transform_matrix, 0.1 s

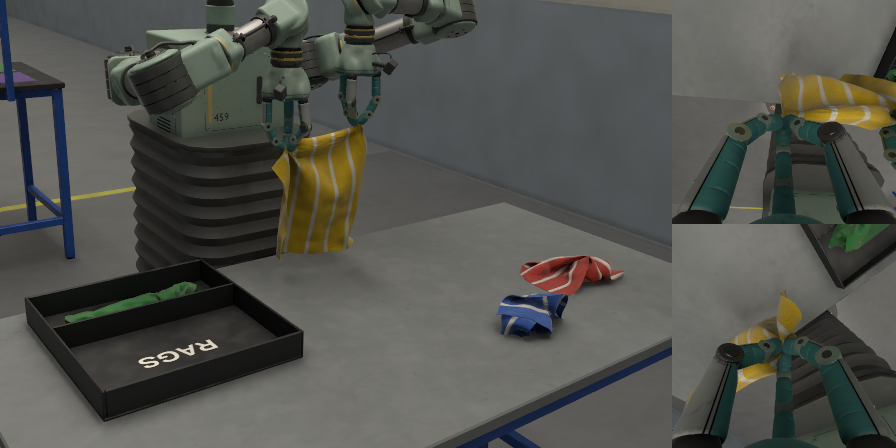R 360 -42 280, 1 0 -100, -94 -34 -1, 1, tips 0 -10 145, 6 2 145, -7 4 146. L 358 127 314, 1 0 -100, 58 -82 0, 0, tips 0 7 146, 7 -5 147, -6 -4 147. Base. Camera 1593 -843 655, -75 57 -34, 59 81 4
right matrix: 0.344 -0.939 0.014 0.360 -0.939 -0.344 0.002 -0.042 0.003 -0.014 -1.000 0.280; gripper: 0.001; thumb: 0.000 -0.010 0.145; index: 0.006 0.002 0.145; middle: -0.007 0.004 0.146
left matrix: 0.816 0.577 0.009 0.358 0.578 -0.816 0.002 0.127 0.009 0.004 -1.000 0.314; gripper: 0.000; thumb: 0.000 0.007 0.146; index: 0.007 -0.005 0.147; middle: -0.006 -0.004 0.147
base: 0.000 0.000 0.000

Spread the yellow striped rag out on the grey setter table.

right matrix: 0.344 -0.937 0.057 0.404 -0.939 -0.344 0.008 -0.042 0.012 -0.056 -0.998 0.281; gripper: 0.025; thumb: 0.000 0.010 0.131; index: -0.022 -0.013 0.120; middle: 0.023 -0.013 0.120
left matrix: 0.800 0.598 0.052 0.402 0.599 -0.801 0.000 0.126 0.042 0.031 -0.999 0.314; gripper: 0.033; thumb: 0.000 -0.018 0.129; index: -0.024 0.014 0.120; middle: 0.024 0.014 0.120
